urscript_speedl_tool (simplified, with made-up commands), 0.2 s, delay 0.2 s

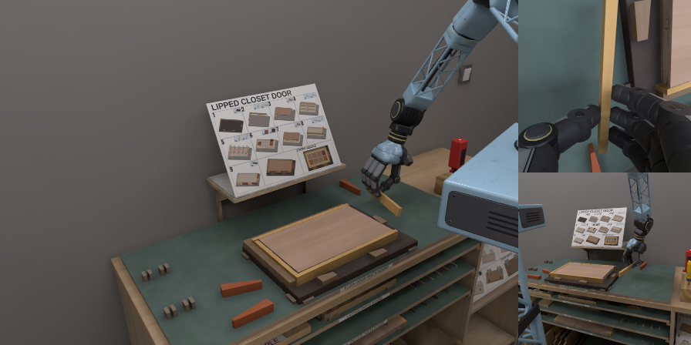R 387 661 1337, -30 95 -7, -91 -31 -29, 6, tips 0 -15 175, 30 14 177, 0 14 177, -30 14 177. Base. Camera 1610, -2 40 92, 100 5 0

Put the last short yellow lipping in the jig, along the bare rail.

speedl(in_tool([0.069, 0.109, 0.015, -0.41, 0.10, -0.27]), a=5)
rq_move(255)
set_thumb([0.000, 0.000, 0.000])
set_index([0.000, 0.000, 0.000])
set_middle([0.000, 0.000, 0.000])
set_ring([0.000, 0.000, 0.000])
set_base([0.000, 0.000, 0.00])
